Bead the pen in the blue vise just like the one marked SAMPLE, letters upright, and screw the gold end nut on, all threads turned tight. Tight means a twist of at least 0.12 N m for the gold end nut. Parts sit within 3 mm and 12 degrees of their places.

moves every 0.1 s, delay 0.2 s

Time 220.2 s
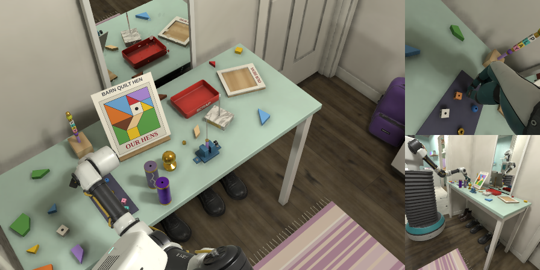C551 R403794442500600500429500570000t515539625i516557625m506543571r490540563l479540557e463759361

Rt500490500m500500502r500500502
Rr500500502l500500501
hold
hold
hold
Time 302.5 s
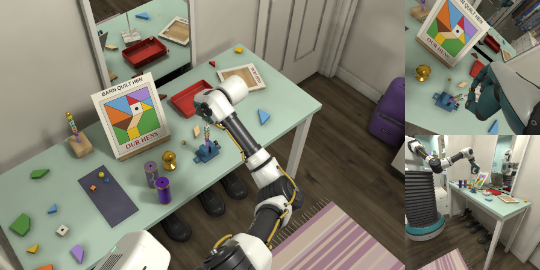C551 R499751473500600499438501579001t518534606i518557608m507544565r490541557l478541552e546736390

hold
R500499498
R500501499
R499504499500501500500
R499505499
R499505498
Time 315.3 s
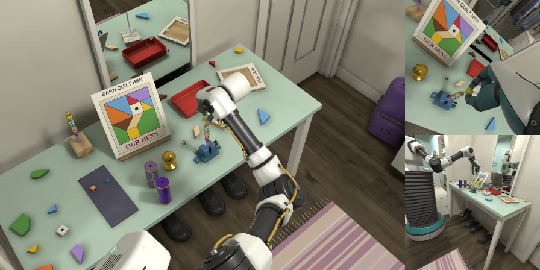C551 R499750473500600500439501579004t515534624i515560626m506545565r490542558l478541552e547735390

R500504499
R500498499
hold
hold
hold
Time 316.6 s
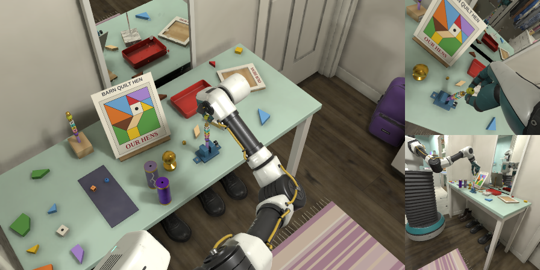C551 R499750472501600500439500579004t515534624i516560625m506545565r490542558l478541552e547735389

R500504498
R500503498
R500498499
hold
hold
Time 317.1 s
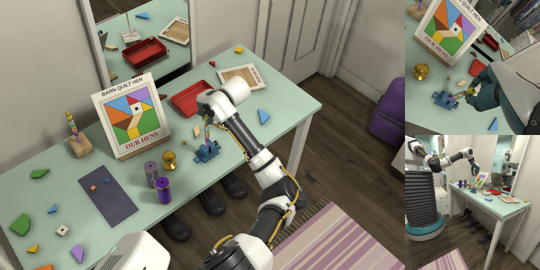C551 R499752472500600499439500579002t515534623i516558625m506545565r490542558l478541552e548736389

hold
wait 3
R500500498
R500502498
hold
hold
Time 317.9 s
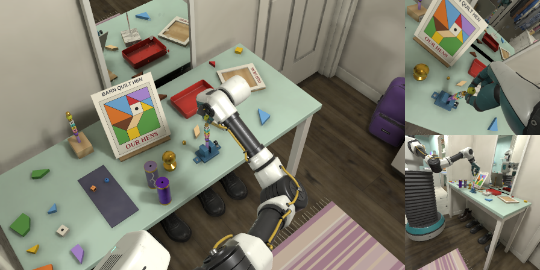C551 R499752472500600500439500579002t515534624i516558625m506545565r490542558l478541552e548736388

R499499498
R499505498
R500510499i501497499
R500508499t500499500i500501500
Rt499495501i499504501
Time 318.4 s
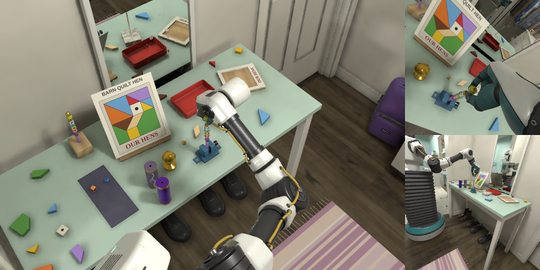C551 R499755472500600499439500579000t515538622i516556624m506545565r490542558l478541552e548737388

Rt500492501i499506501
R500498498t500490501i499510501m500500502r500500502l500500502
Rt500492501i499509500m500501504l501498503
Rt500494501m500499506r500497504l501498503
Rm500500504r500497504l500499502
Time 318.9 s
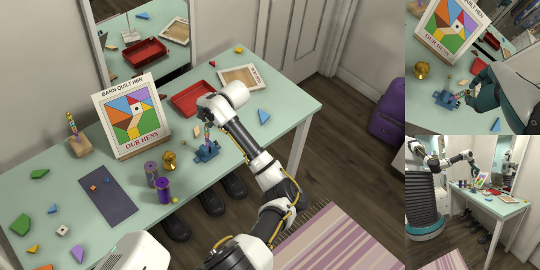C551 R499756472500600500439500579012t515528624i515565625m506545566r490542559l478541554e549737387

Rl500500502
Rm500500502r500500502l500500502
Rm500500502
Rr500501501l500500502
Rm500500502r500501501
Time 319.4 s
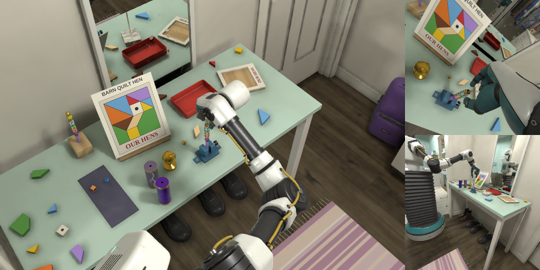C551 R499756472500600500439500579016t515525624i515568625m506544571r490539564l479539557e549737387

Rr500501501l500500502
Rr500501501
Rm500499501r500500501
hold
hold
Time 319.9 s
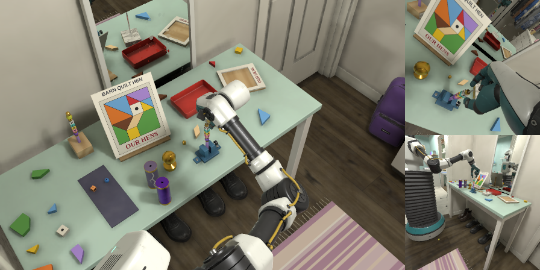C551 R499756472500600500439500579016t515525624i515568625m506544573r491540565l478539560e549737387

hold
hold
hold
hold
hold
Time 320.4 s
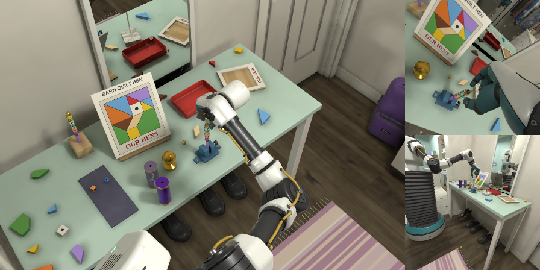C551 R499756472500600500439500579015t515525624i515568625m506543574r491540566l478539560e549737387

hold
hold
hold
hold
hold
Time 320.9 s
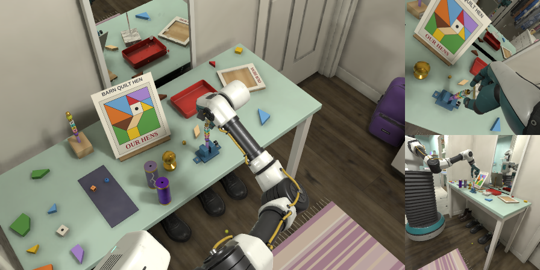C551 R499756472500600500439500579015t515525624i515568625m506543574r491540566l478539560e549737387

hold
hold
hold
R500482499
R498466498
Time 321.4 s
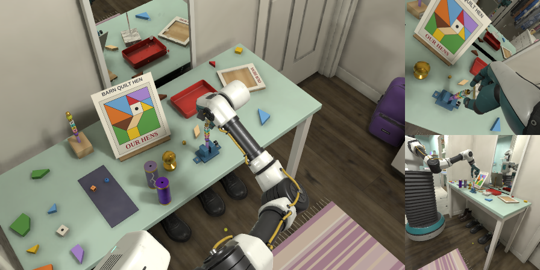C551 R499756472500600500439500579015t515525624i515568625m506543574r491540566l478539560e549737387

R488458494
R476461490
R463471486
R454481483
R449489481
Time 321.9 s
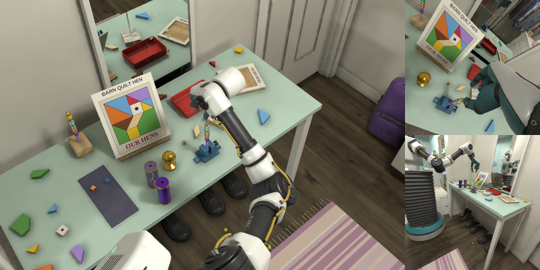C551 R490739469499600500439500579015t515525624i515568625m506543574r491540566l478539560e537737393

R448490480501500500500
R449491480502499501500
R450493480503499502500
R450495480504499502500
R450496479504499502500
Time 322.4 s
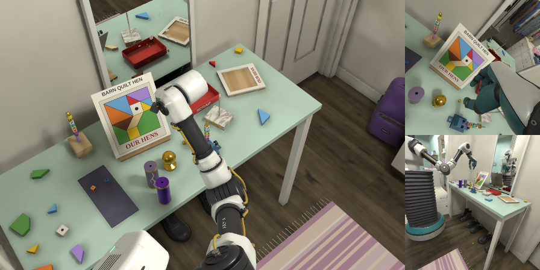C551 R462735459497600503438496579015t515525624i515568625m506543574r491540566l478539560e506746394

R449497479505499503500
R451497481505499504500
R461498484504500503500
R473498488503500502500
R486499493
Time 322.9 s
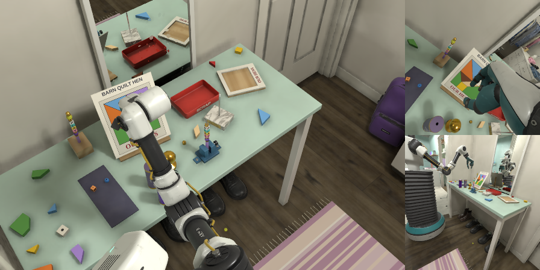C551 R439734452492599510438488577015t515525624i515568625m506543574r491540566l478539560e480750384

hold
hold
hold
hold
B499498503
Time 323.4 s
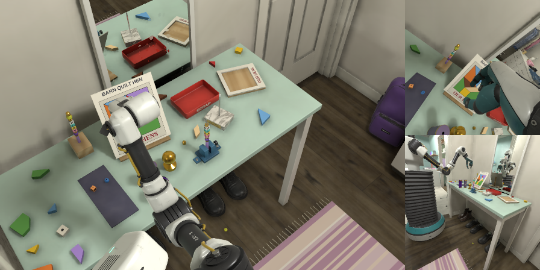C551 R436734450492599511438486577015t515525624i515568625m506543574r491540566l478539560e476751382

B497493508
B495488514
B493483519
B492478524
B490473530
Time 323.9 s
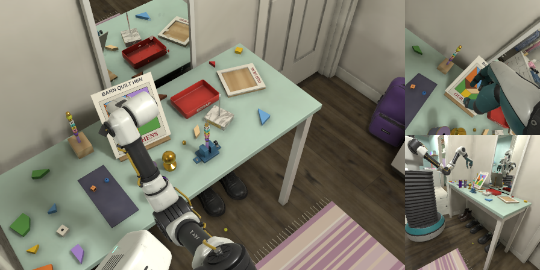C551 R434734450491599511435486575015t515525624i515568625m506543574r491540566l478539560e478751383

B488469535
B487465540
B486462543
B485458547
B484456550
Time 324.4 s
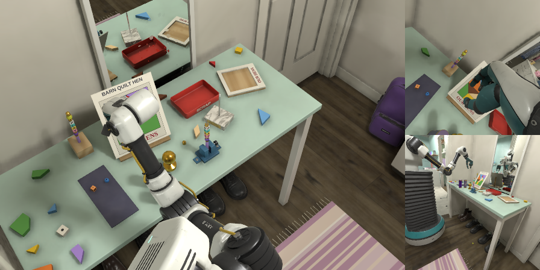C551 R431734449490599510426486566015t515525624i515568625m506543574r491540566l478539560e482751388

B483453553
B483452554
B483450556
B482449557
B482449557
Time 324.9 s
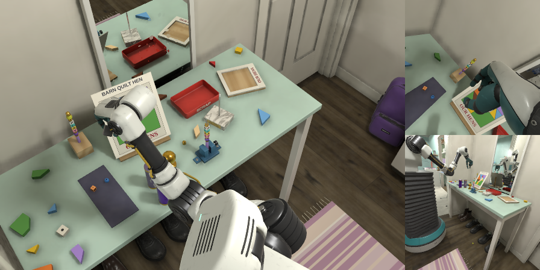C551 R426734447488599507415486551015t515525624i515568625m506543574r491540566l478539560e487751397

B482450556
B483451555
B483452554
B484455550
B484457548
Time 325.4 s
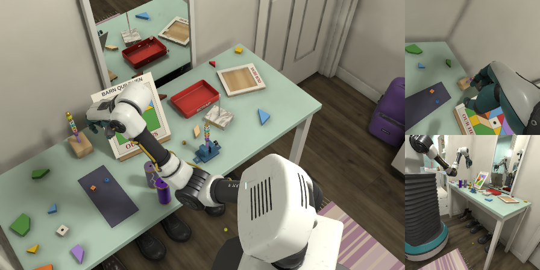C551 R421734444487599505406486533015t515525624i515568625m506543574r491540566l478539560e491751407

B486461545
B487464541
B488467537
B489472532
B491477526
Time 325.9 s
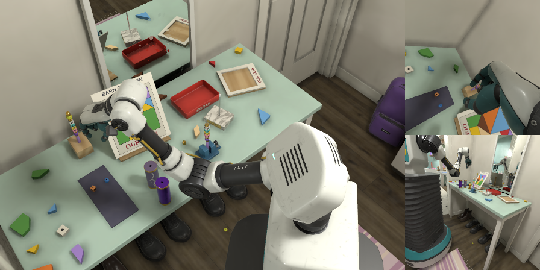C551 R417734441487599503402486517015t515525624i515568625m506543574r491540566l478539560e493751415

B493481521
B495486516
B496491511
hold
B495497505
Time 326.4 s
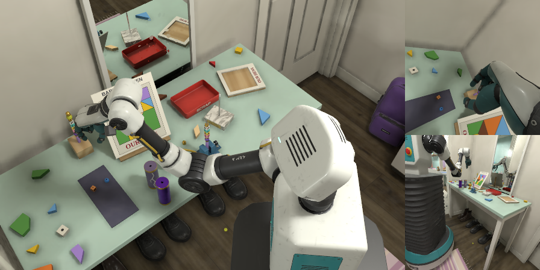C551 R414735439487599502401487511015t515525624i515568625m506543574r491540566l478539560e493751419

B491495510
B485491517
B480488524
B475486530
B471483536
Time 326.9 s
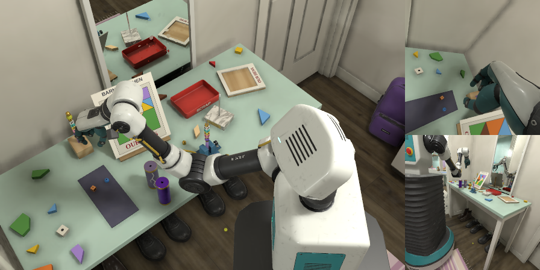C551 R417735435487599501401486506015t515525624i515568625m506543574r491540566l478539560e497752420

B466480542
B462477548
B458474552
B455472556
B452470559
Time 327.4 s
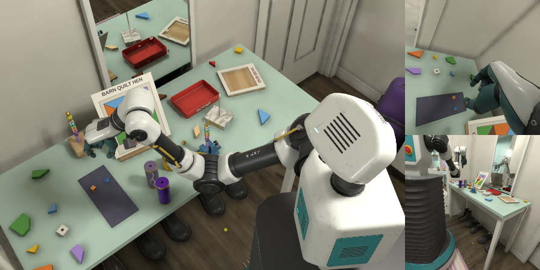C551 R426734422486599499401486490015t515525624i515568625m506543574r491540566l478539560e507752419

B450469561
B448468561
B446468561
B448467563
B450467564
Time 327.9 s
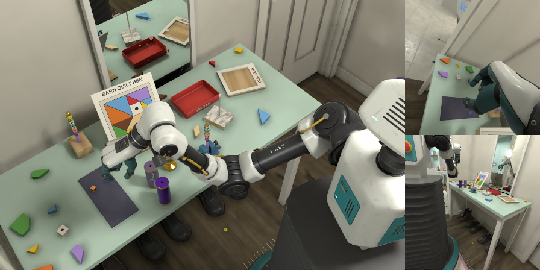C551 R444733404487599496407486467015t515525624i515568625m506543574r491540566l478539560e520751423

B454470561
B456472557
B456473555
B459475551
B465479544
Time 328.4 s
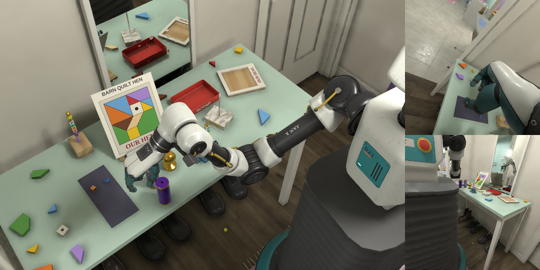C551 R461734395488599493416486448015t515525624i515568625m506543574r491540566l478539560e533751425

B470482538
B474484532
B479488525
B484491519
B491495511
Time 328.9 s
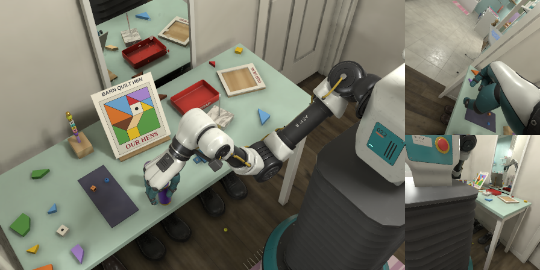C551 R471734389489599492422486439015t515525624i515568625m506543574r491540566l478539560e540751429

hold
hold
hold
hold
hold
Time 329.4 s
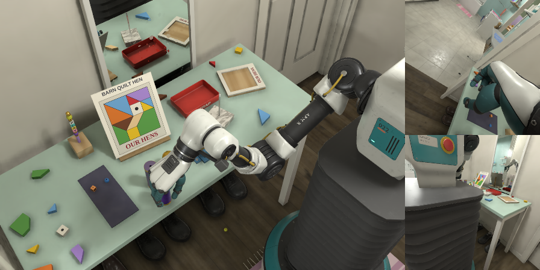C551 R473734388489599492423486437015t515525624i515568625m506543574r491540566l478539560e541751429

hold
hold
R502503499
R503517496501501499500
R504533492
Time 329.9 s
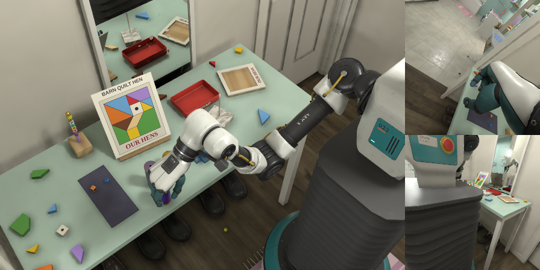C551 R473734388489599492423486437015t515525624i515568625m506543574r491540566l478539560e541751429

R505547488501502498500
R505553487502502497500
R505557486502502497500
R505557487502502498500
R506557488502503498500
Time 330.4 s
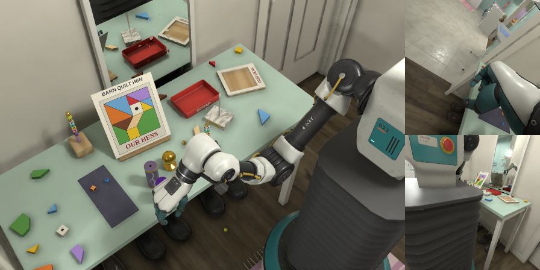C551 R475757383493600495421492439015t515525624i515568625m506543574r491540566l478539560e551760429

R506557489502503497500
R506557491502504497500
R507558494502506497500
R508558499502508497500
R509557503501510497500
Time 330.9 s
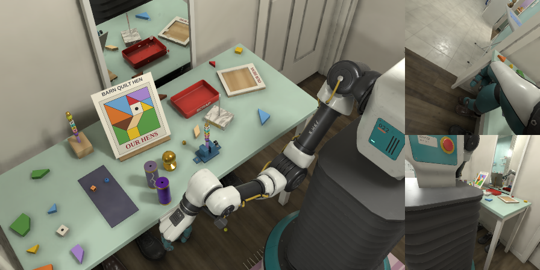C551 R478790378500600499416499446015t515525624i515568625m506543574r491540566l478539560e562767429

R509556507501511497500
R510557511501513497500
R510556515502515496500
R511554518502516496500
R511552521501517496500
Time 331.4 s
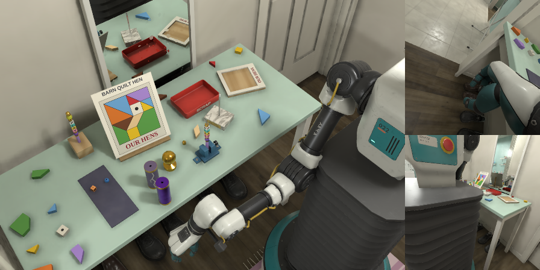C551 R482819383507600501406507467015t515525624i515568625m506543574r491540566l478539560e570772432

R512552524501517496500
R512550525501518496500
R515550526501519496500
R516548527500519496500
R517545528499519496500
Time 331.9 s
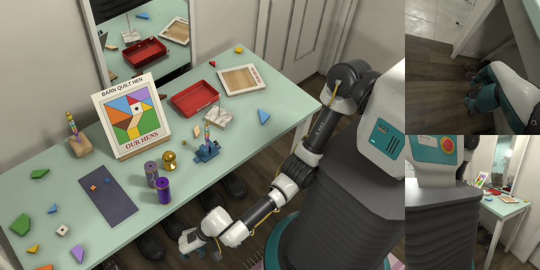C551 R489845396515599499401515498015t515525624i515568625m506543574r491540566l478539560e573775437

R518541528499520495500
R519539529499520495500
R520536529499519495500
R521534530499519495500
R522532530498519496500
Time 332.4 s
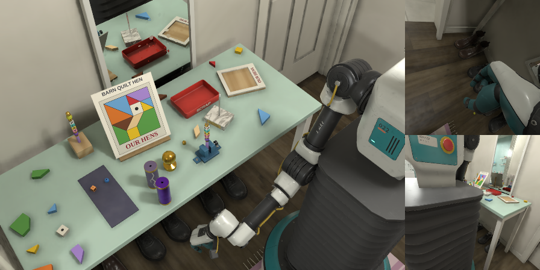C551 R498863409521597491407523528015t515525624i515568625m506543574r491540566l478539560e575777442

R522531531498519496500
R523530531498519495500
R522528531498519495500
R523528530498519495500
R523527529498518496500
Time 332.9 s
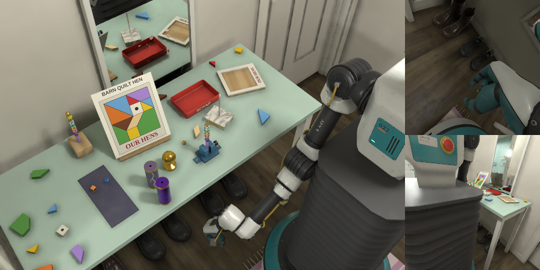C551 R510879425524595479424532557015t515525624i515568625m506543574r491540566l478539560e577779448

R518522524498515497500
R513516518499511497500
R507509509499506498500
R503504503
hold
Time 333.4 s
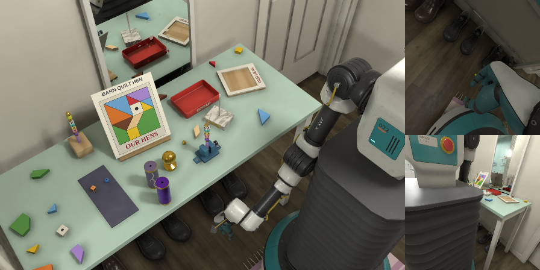C551 R518888435524593471441538572015t515525624i515568625m506543574r491540566l478539560e577780451

hold
R500501499
hold
R500504499e501502500
R501511500501500500500e501510501
R502520501e503520502
R502527501e501525501
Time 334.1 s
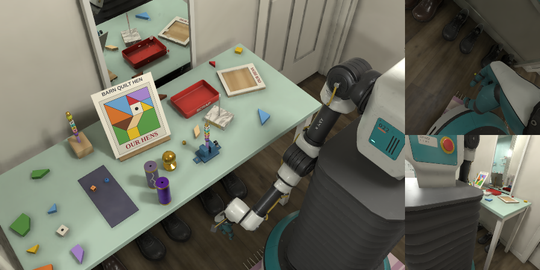C551 R518889435524593471441538572015t515525624i515568625m506543574r491540566l478539560e576781450

R500530500e497524497
R499527499500500500500e498524499
R499523499e503526503
R500521499e506527506
R499518499e509528508
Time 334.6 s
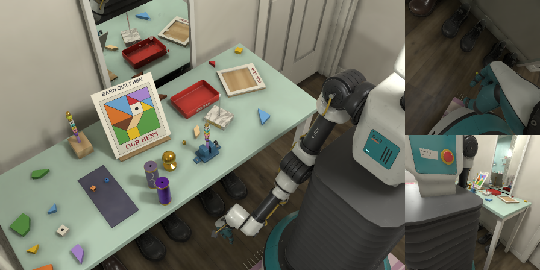C551 R519903436524593472442537572015t515525624i515568625m506543574r491540566l478539560e576793450

R498509497e511523510
R498502498499500501500e507511507
Re502501503
hold
hold
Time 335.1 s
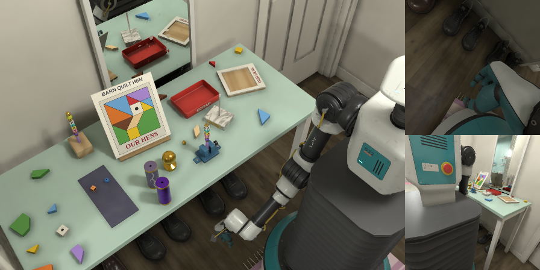C551 R518907435524593471441538572015t515525624i515568625m506543574r491540566l478539560e579802453

R498503517
R496504535
R501506550
R510507552
R523508552
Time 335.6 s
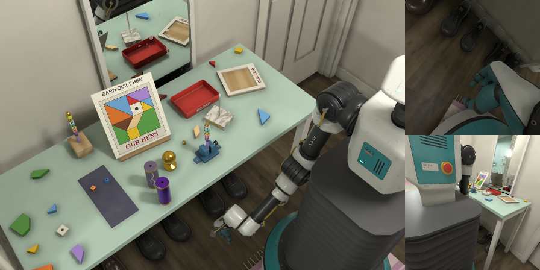C551 R517908444524593471441538572015t515525624i515568625m506543574r491540566l478539560e579802460

R530507546
R530506535
R523505523
R513503512
hold
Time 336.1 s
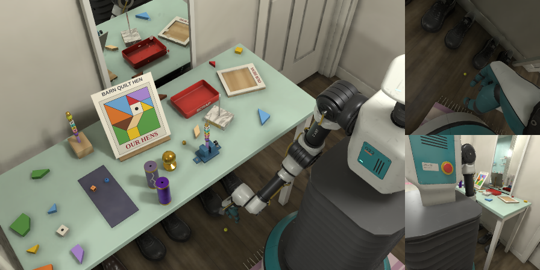C551 R529911467524593471441538572015t515525624i515568625m506543574r491540566l478539560e590801476

hold
R500501500501500499500
hold
hold
hold
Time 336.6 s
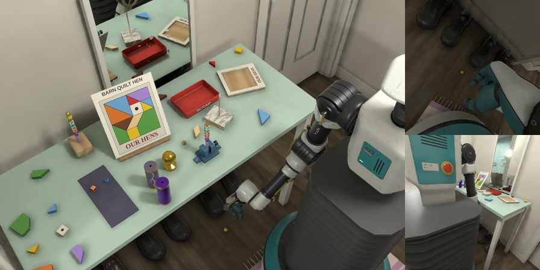C551 R531911469524593471441538572015t515525624i515568625m506543574r491540566l478539560e590801477

hold
R500502499
R499504500
R499504500
hold
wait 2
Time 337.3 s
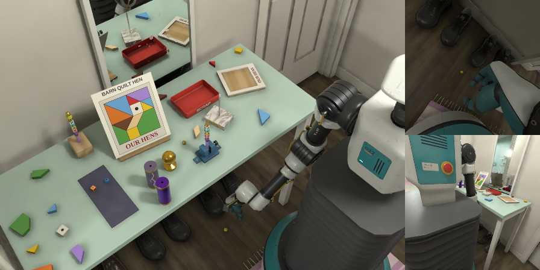C551 R531912469524593471441538572015t515525624i515568625m506543574r491540566l478539560e589801476

R501503500
R501508500e502506502
R502513500e502513503
R502518501e503519504
R501522501e501521502
R501527501e498523499
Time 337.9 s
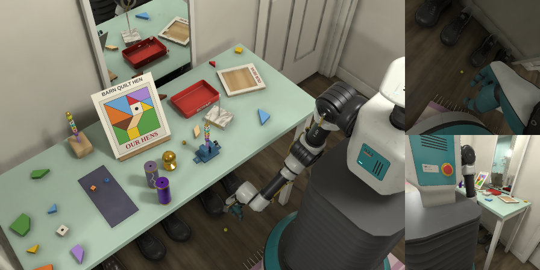C551 R531917469524593471441538572015t515525624i515568625m506543574r491540566l478539560e590806476

R500527500500500500500e497523498
R501524500e500522501
R501522500e502522503
R501521501501500500500e503522505
R500522501e502523504
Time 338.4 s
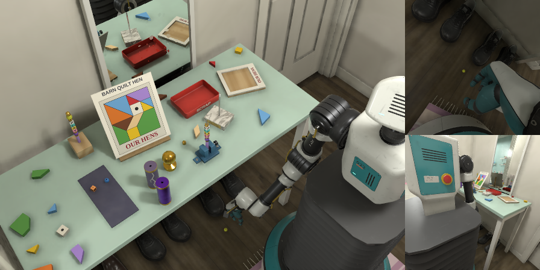C551 R532930470525593472442538572015t515525624i515568625m506543574r491540566l478539560e589817476

R501523500e502523504
R500522499e502522505
R501523500e502523504
R500523501e501523504
R500522500e501523504
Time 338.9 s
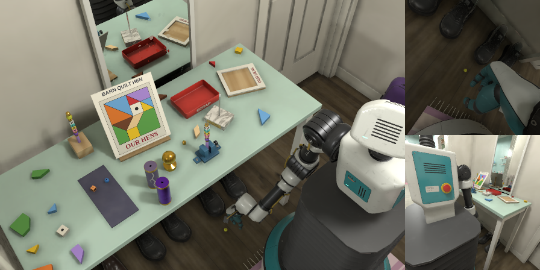C551 R532940470525593472442537572015t515525624i515568625m506543574r491540566l478539560e590829477

R500521500e502522505
R501522500e502522505
R501523500e501523504
R500521499e502522505
R500520500e502522506
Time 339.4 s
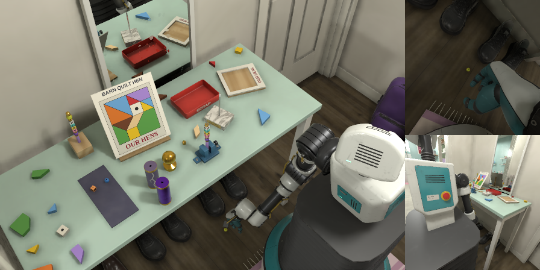C551 R532952470525593472442537572015t515525624i515568625m506543574r491540566l478539560e590841478

R500522500e501522505
R500523500e500523504
R499521499e500522505
R499520499e501521506
R498520499e501521506
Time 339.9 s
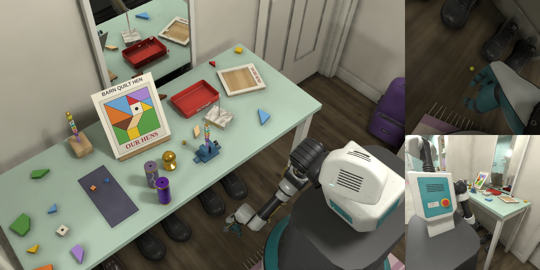C551 R532963470525593472442537572015t515525624i515568625m506543574r491540566l478539560e590853480

R498518498e501521507
R498514498499500501500e502518509
R498509498e501512507
R498504498
R498501498
